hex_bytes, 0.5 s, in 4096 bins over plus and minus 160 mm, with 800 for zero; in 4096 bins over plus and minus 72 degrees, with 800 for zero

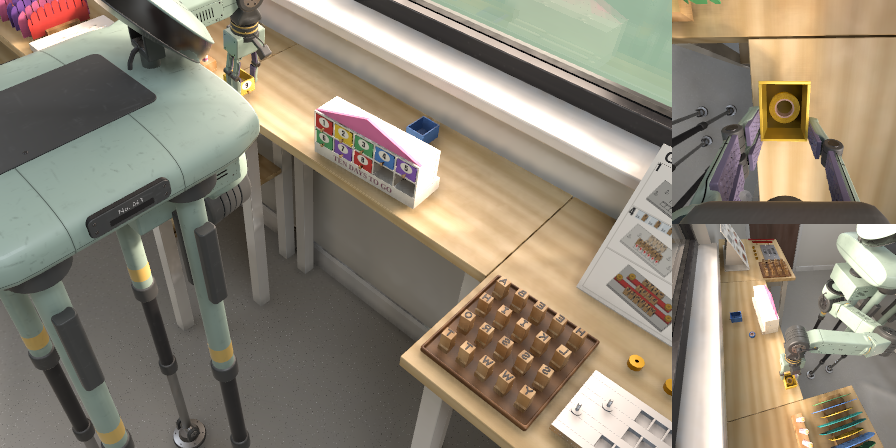R -209 906 1386, -10 99 10, 71 0 70, 49. Base. Camera 1862, 1 71 70, 100 -2 0

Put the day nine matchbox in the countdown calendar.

45A6FE62C7FB809800A02800800800
